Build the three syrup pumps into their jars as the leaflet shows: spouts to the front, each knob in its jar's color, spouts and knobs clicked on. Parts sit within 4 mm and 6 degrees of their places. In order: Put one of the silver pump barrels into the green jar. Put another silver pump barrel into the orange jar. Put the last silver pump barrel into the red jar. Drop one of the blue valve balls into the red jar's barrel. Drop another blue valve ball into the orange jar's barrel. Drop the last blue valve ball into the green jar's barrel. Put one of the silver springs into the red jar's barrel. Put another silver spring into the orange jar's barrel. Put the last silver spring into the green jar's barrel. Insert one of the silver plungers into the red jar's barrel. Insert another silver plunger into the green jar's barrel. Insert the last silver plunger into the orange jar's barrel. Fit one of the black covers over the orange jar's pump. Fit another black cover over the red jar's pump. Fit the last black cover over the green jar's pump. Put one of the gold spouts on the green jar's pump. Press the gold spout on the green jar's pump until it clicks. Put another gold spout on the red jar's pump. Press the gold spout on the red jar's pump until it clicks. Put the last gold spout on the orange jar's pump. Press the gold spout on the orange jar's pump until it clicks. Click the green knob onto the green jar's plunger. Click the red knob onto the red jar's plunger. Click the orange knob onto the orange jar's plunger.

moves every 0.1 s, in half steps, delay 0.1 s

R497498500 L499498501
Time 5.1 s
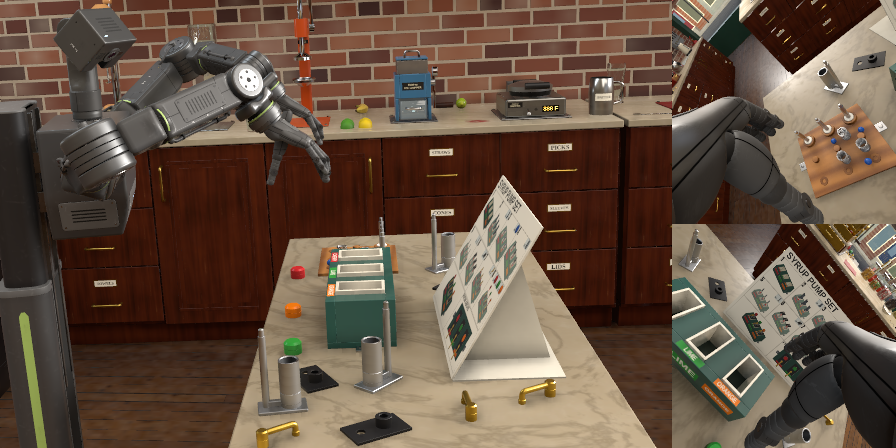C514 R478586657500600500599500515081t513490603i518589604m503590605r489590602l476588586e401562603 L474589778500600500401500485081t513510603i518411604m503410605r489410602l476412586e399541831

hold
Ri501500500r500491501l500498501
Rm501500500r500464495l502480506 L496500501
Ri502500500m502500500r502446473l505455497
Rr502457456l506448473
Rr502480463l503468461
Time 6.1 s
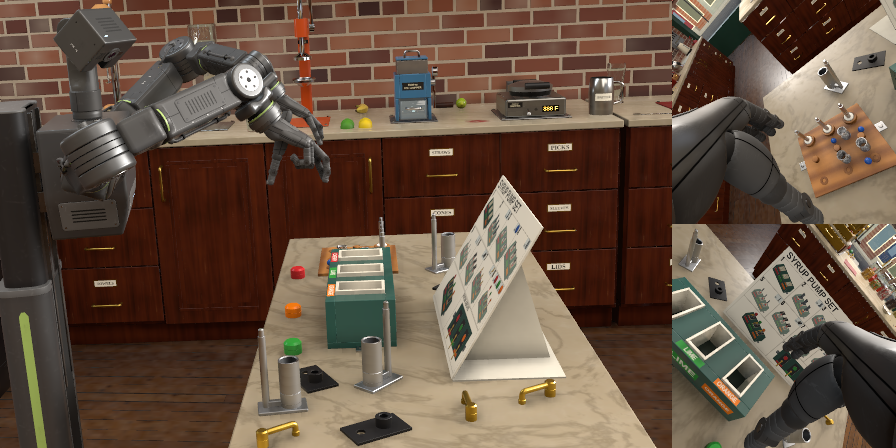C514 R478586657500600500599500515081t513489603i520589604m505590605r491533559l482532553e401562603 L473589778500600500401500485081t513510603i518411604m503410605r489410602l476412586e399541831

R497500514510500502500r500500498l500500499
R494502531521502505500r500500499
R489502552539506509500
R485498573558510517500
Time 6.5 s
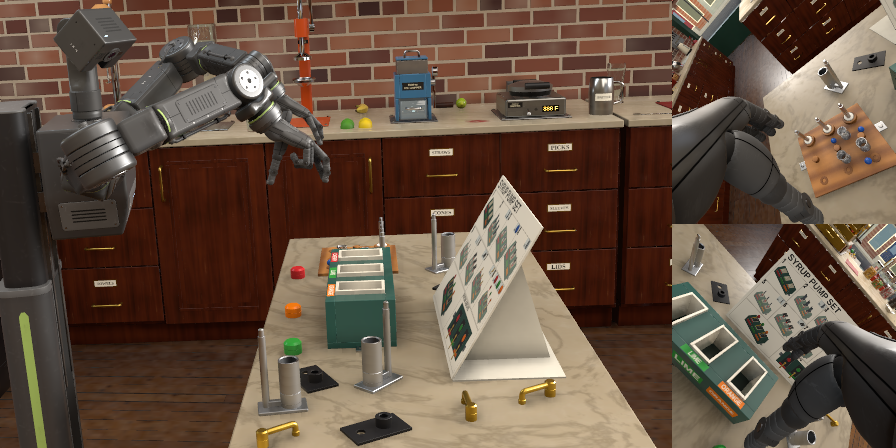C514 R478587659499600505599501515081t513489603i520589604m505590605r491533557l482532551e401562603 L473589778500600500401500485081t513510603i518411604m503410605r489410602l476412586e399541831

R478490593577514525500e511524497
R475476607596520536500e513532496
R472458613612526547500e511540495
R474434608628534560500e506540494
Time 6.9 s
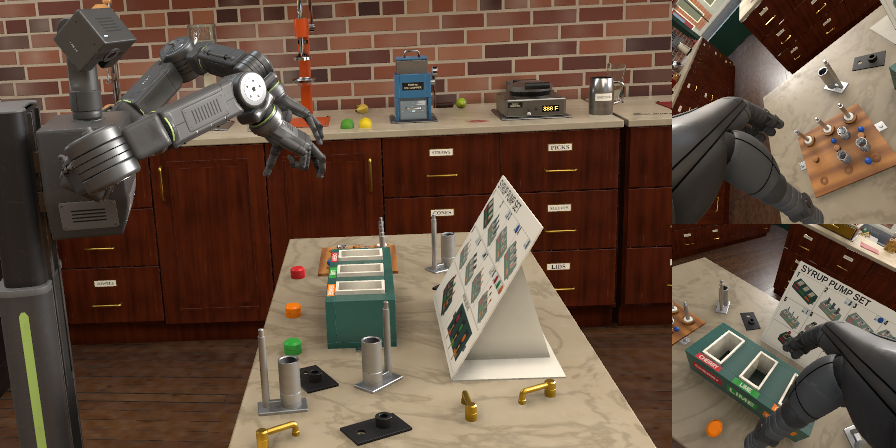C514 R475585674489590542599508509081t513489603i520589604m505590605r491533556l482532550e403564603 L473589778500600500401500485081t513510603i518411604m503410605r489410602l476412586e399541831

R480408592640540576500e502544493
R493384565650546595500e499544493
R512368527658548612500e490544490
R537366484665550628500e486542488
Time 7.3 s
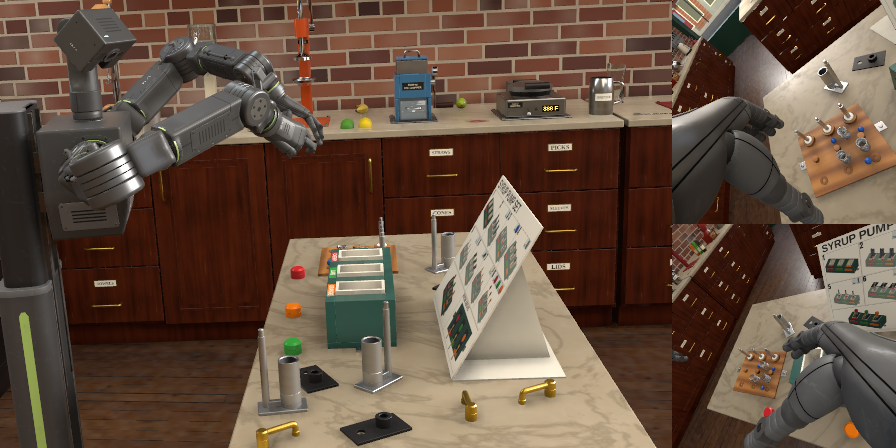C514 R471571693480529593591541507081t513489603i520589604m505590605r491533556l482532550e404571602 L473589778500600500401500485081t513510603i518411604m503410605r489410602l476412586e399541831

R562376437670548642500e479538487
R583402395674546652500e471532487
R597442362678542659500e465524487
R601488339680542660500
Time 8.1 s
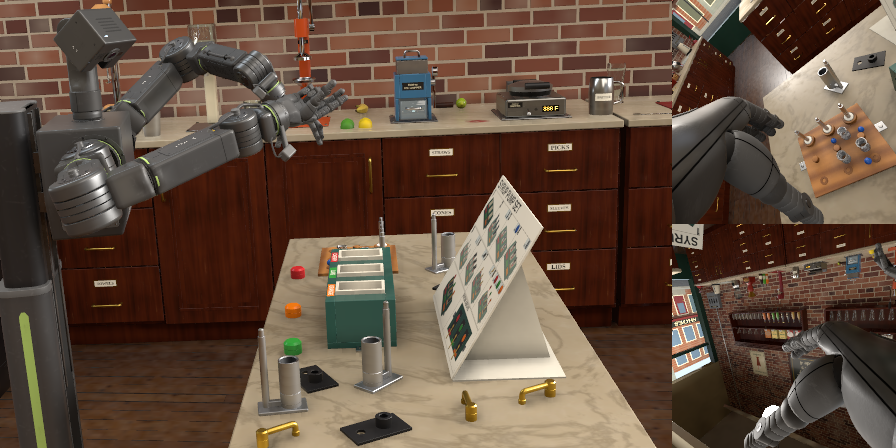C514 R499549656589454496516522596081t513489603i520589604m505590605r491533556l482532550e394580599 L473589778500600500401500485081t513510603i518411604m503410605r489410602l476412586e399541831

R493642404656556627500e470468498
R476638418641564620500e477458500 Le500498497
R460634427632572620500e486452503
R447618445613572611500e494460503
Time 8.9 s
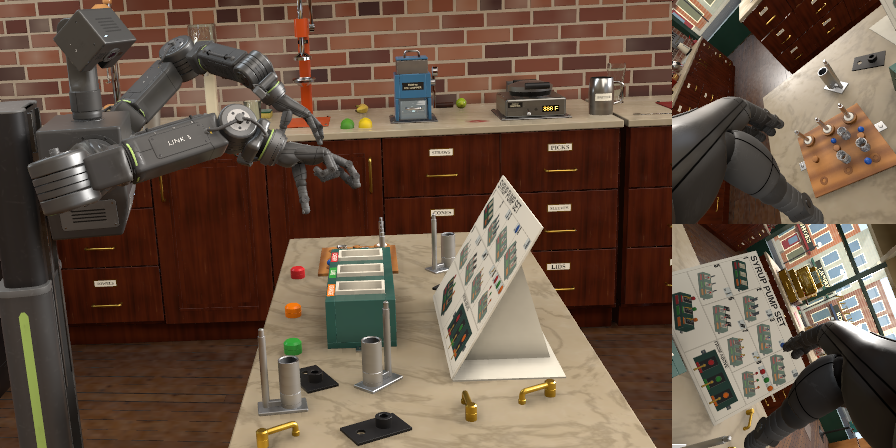C514 R492591631538590480590469532081t513489603i520589604m505590605r491533556l482532550e388571598 L474589778500600500401500485081t513510603i518411604m503410605r489410602l476412586e399540831

R450528509532528547500e511494503
R459518509523522539500e511494503
R469510508515516527500
R479504507510508516500
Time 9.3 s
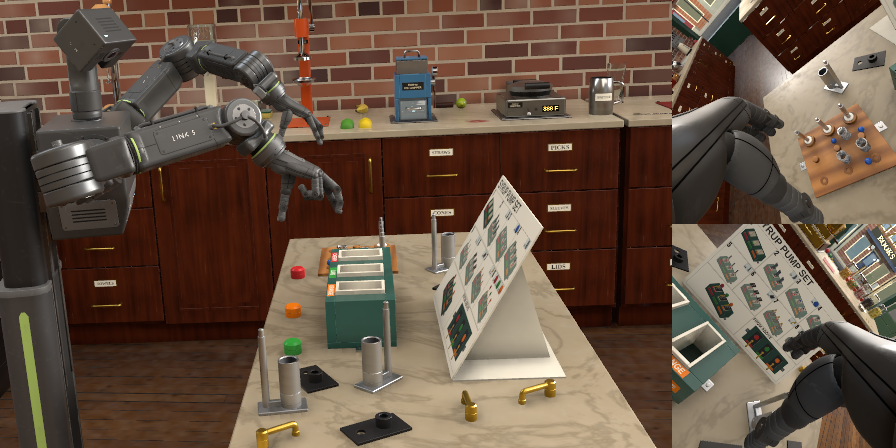C514 R483597632507600496599493510081t513489603i520589604m505590605r491533556l482532550e390568599 L474589778500600500401500485081t513510603i518411604m503410605r489410602l476412586e399540831

R489500505504504507500
R493500501
hold
hold
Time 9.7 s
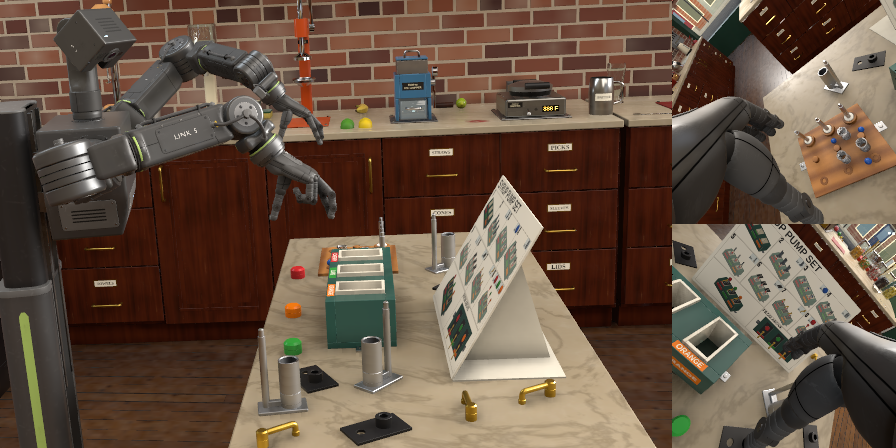C514 R480598633500600500600500506081t513489603i520589604m505590605r491533556l482532550e390568599 L473589778500600500401500485081t513510603i518411604m503410605r489410602l476412586e399541831

hold
hold
hold
R496498501
R494496503
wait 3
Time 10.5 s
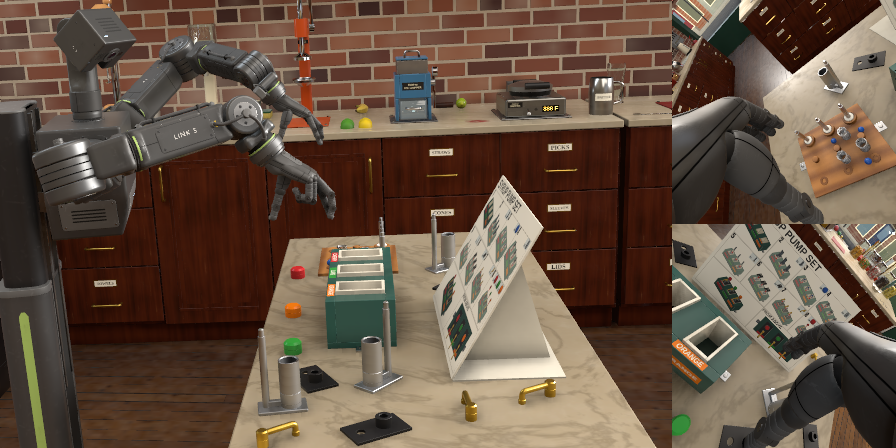C514 R480597633500600500600500506081t513489603i520589604m505590605r491533556l482532550e390568599 L474589778500600500401500485081t513510603i518411604m503410605r489410602l476412586e399541831

R506510489500508500500t500501500i500496501m500498500 L483504517500506500500
R519520473500518500500t500507501i500490501m500493500 L467510535500514500500
R533534457500530500500t500511501i500486501m500488500e517500503 L442518564500524500500
R542544446500538500500t500515501i500488500m500488500 L425526583499530499500
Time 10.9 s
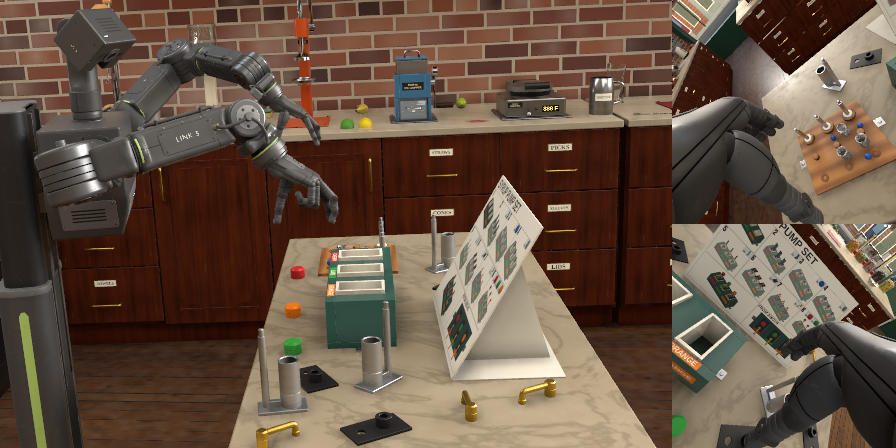C514 R482599630500600500600500500077t513494604i520581606m505585605r491533556l482532550e391568599 L471590781500600500401500489081t513510603i518411604m503410605r489410602l476412586e397542833

R548550440499544499500t500513500i500490500m500488500 L411530597500536500500
R551552437499546499500t500506500i500496500m500493500 L403534604500538500500
R554554435499548499500t500505500i500496500m500495500 L402534606500540500500
R555554433499548499500t500505500i500499500m500499500 L402534606499540501500
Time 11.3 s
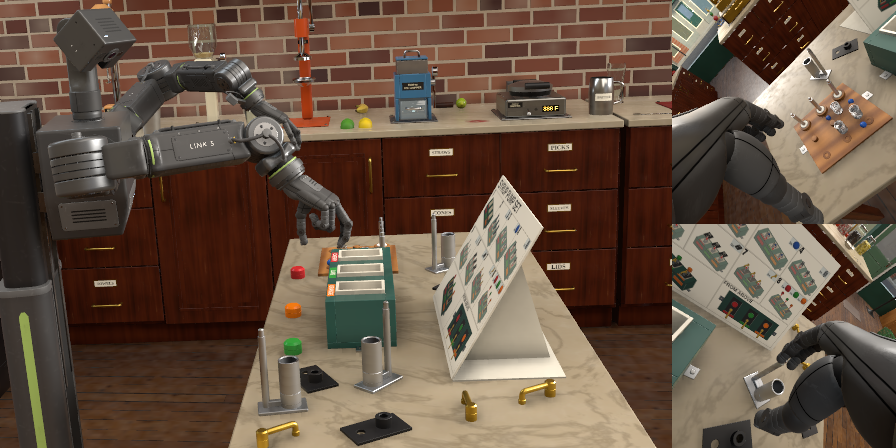C514 R490608620499600501597501476052t513507604i520571606m505572605r491533556l482532550e395566600 L457595796501600500400501509081t513510603i518411604m503410605r489410602l476412586e380556848

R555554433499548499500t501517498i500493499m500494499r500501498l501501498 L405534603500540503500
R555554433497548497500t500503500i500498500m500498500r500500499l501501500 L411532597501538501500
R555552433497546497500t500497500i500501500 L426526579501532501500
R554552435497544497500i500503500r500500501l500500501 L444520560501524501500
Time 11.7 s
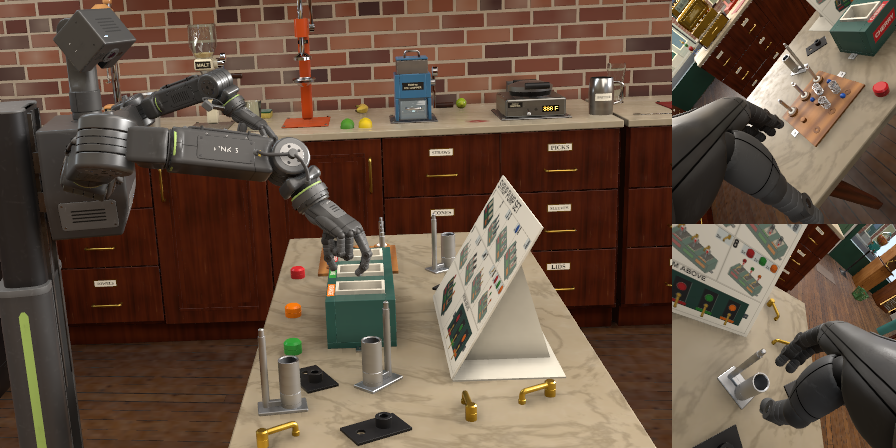C514 R500618608499600501585501448041t513514604i520567605m505569605r492534555l482533550e407558607 L441601815501600500406501533081t513510603i518411604m503410605r489410602l476412586e355581854

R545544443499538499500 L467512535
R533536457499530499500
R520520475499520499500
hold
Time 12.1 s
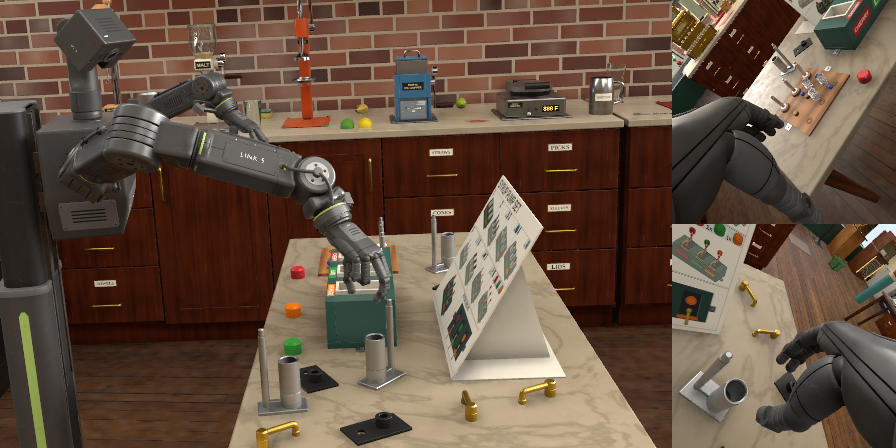C514 R506624600499600500575501434046t513510604i520569605m505569605r492534556l482533550e415557612 L437603819501600500408501538081t513510603i518411604m503410605r489410602l476412586e351586854

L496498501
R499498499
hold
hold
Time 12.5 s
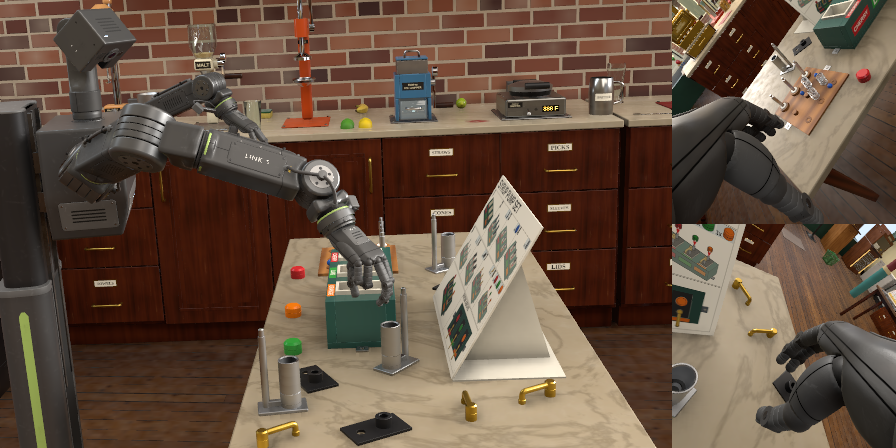C514 R507625599500600500573500432046t513510604i520569605m505569605r492534556l482533550e418558613 L436603819500600500408500538081t513510603i518411604m503410605r489410602l476412586e351586854

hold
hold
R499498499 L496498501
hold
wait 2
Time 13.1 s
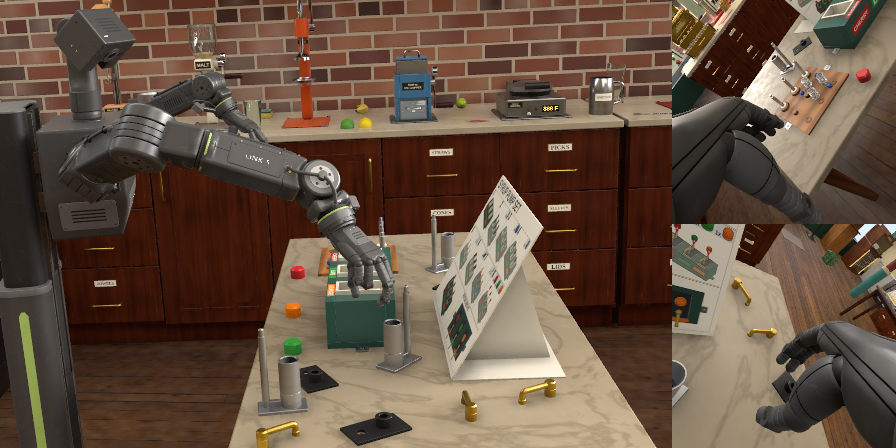C514 R508625599500600500573500432046t513510604i520569605m505569605r492534556l482533550e418558613 L436602819500600500408500538081t513510603i518411604m503410605r489410602l476412586e350586854

R504498513501504499500
R511498528501510499500
R525498551500518500500
R533498568500526500500
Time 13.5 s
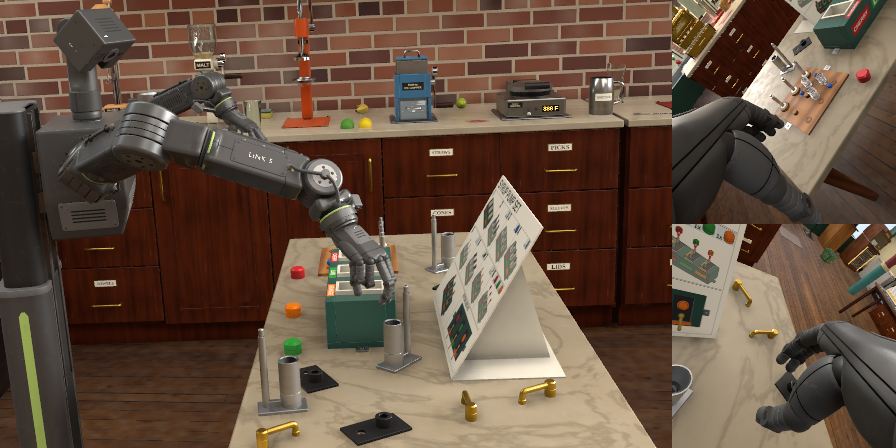C514 R509625602500600501571500429046t513510604i520569605m505569605r492534556l482533550e419557614 L436602819500600500408500538081t513510603i518411604m503410605r489410602l476412586e350586854

R537498578500528500500
R537498578499528499500
R530498566499524499500
R522498548500518500500
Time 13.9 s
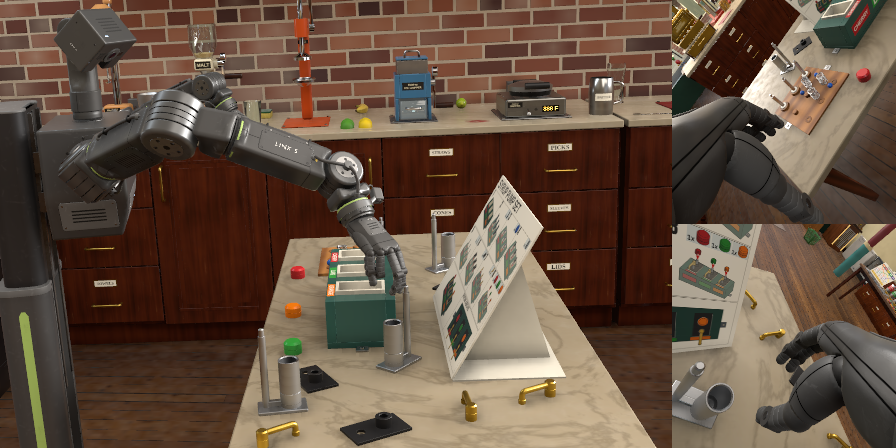C514 R515625614500600500559500419046t513510604i520569605m505569605r492534556l482533550e429554623 L436602819500600500408500538081t513510603i518411604m503410605r489410602l476412586e350586854

hold
R503498511
R500498503501502499500
hold
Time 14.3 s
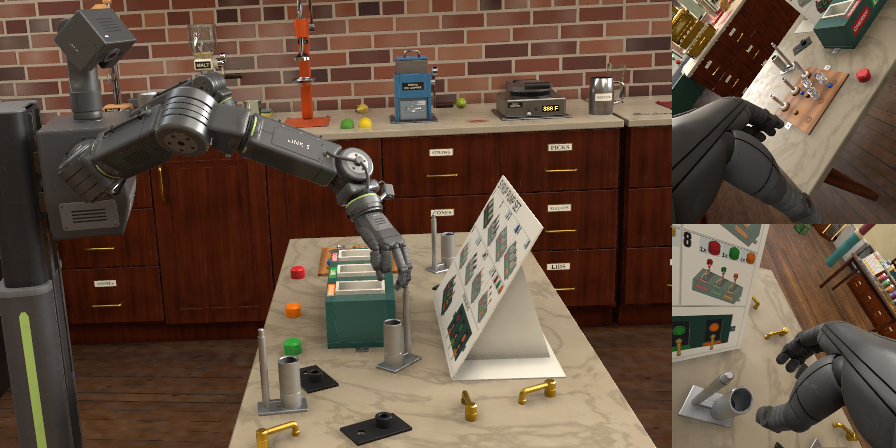C514 R517625618500600500554500416046t513510604i520569605m505569605r492534556l482533550e433554629 L436602819500600500408500538081t513510603i518411604m503410605r489410602l476412586e350586854

hold
hold
R497516500
R497534500
R496556499499500501500
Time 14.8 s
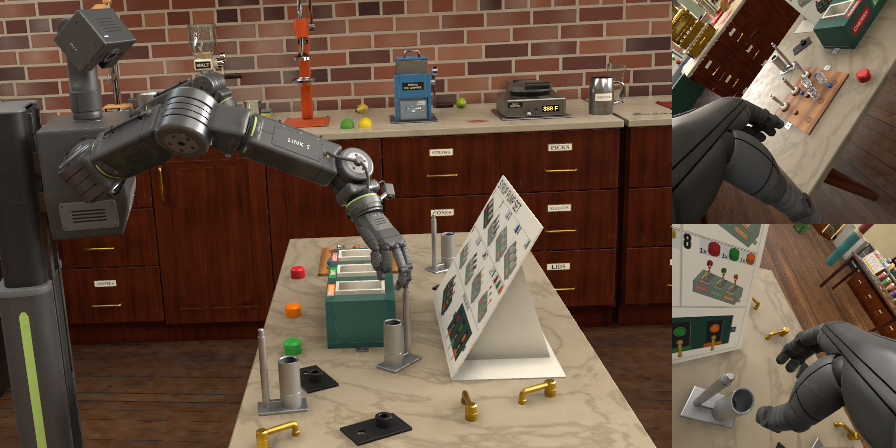C514 R518625619501600500553500415046t513510604i520569605m505569605r492534556l482533550e433554629 L436602819500600500408500538081t513510603i518411604m503410605r489410602l476412586e350586854

R496568499
R497574500
R497572500
R497560500
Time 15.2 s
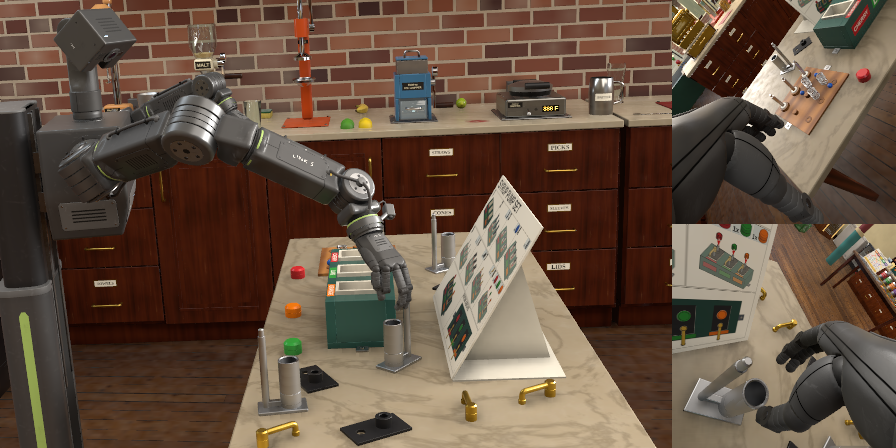C514 R517636619500600500553500415046t513510604i520569605m505569605r492534556l482533550e436559630 L436602819500600500408500538081t513510603i518411604m503410605r489410602l476412586e350586854

R497548500
R497530500
hold
hold
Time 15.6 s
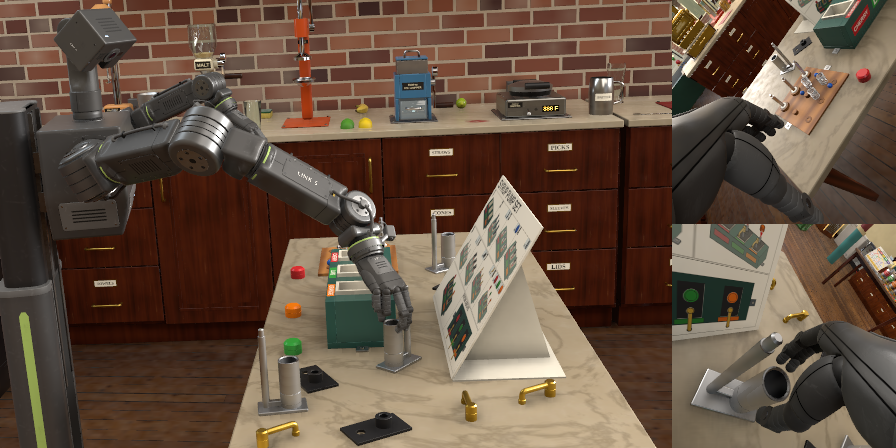C514 R517645619500600500553500415046t513510604i520569605m505569605r492534556l482533550e439563631 L436602819500600500408500538081t513510603i518411604m503410605r489410602l476412586e350586854

hold
hold
Rt500506500i500495500m500495500
hold
Ri500495500m500495500
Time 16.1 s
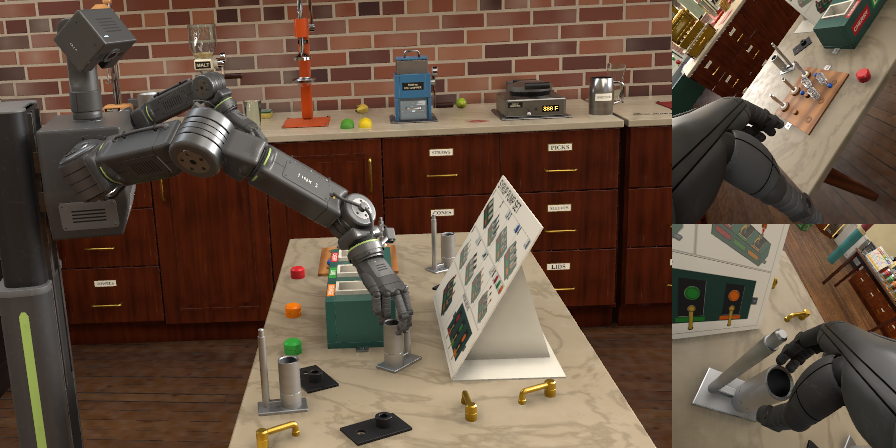C514 R517645619500600500553500415042t513513604i520566605m505567605r492534556l482533550e439563631 L436602819500600500408500538081t513510603i518411604m503410605r489410602l476412586e350586854

Rt500504500i500495500m500495500
Rt500504500i500496500m500495500
Ri500496500m500495500
Rt500504500i500501500m500495500
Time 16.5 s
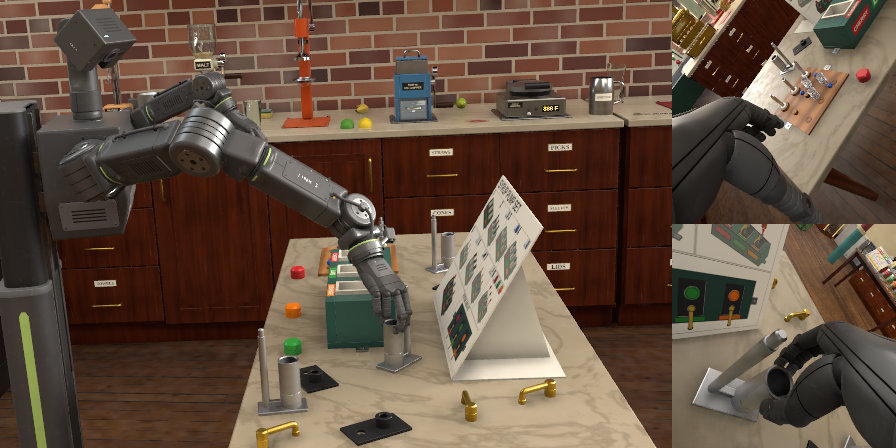C514 R517645619500600500553500415031t513517605i520561605m505560605r492534556l482533550e439563631 L436602819500600500408500538081t513510603i518411604m503410605r489410602l476412586e350586854

Ri500498499m500498499
Rt501513497i499494499m500495498r500500498l500500498
Rt501520494i499490498m500491496
Rt501516496i499492499m500492497r500500497l501500498
Rt501516495i499491498m500491497l501500498
Rt502517495m500490497r500500498
Ri499490498r500500498l500500498
Rt502518495r500500498l500500498
Rr500500498
R499494501t502519495r500500498l500501498
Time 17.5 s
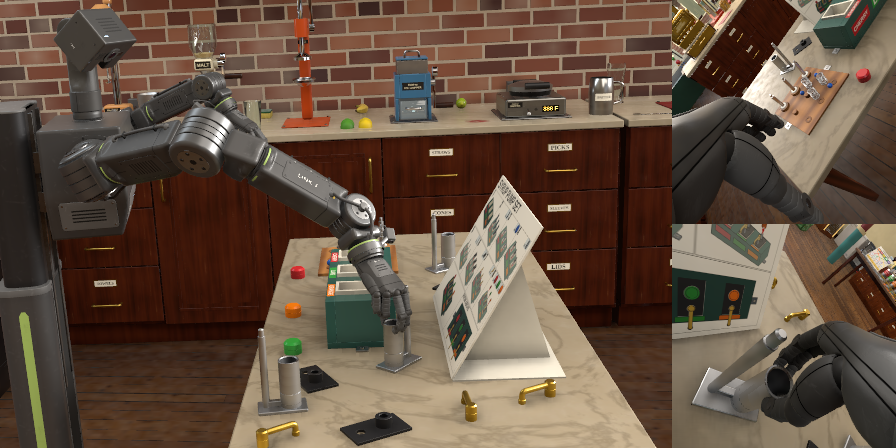C514 R517645618500600500553500415027t513519604i520560605m506559605r492534551l482533546e439563631 L436602819500600500408500538081t513510603i518411604m503410605r489410602l476412586e350586854

R497476500t502520495m499490497r500500498
R497454500t502520494i499490498r500501498l500501498
R497424500t502521494
R499402501t502522493i498489497m500489496l500501499
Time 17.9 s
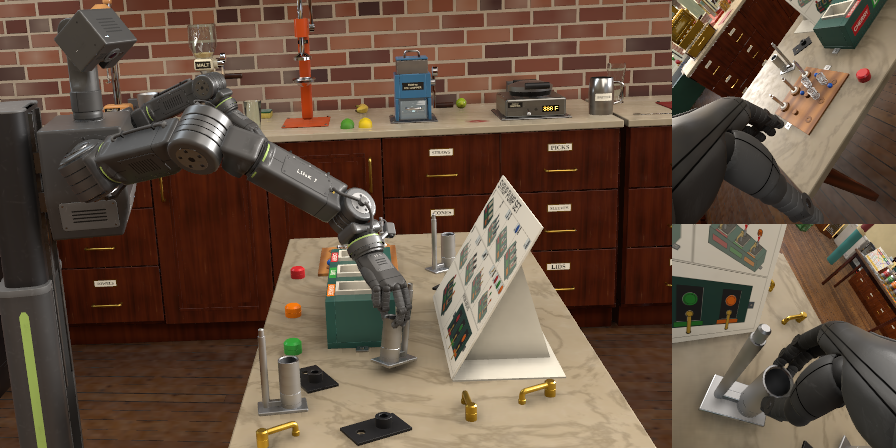C514 R517641619500600500554500416027t513520604i520560605m505559605r492534548l482534544e438562631 L436602819500600500408500538081t513510603i518411604m503410605r489410602l476412586e350586854

R496390507500494500500t502523493i498488497r500501499
R494390514500486500500
R492406527499472499500
R492424538499462499500
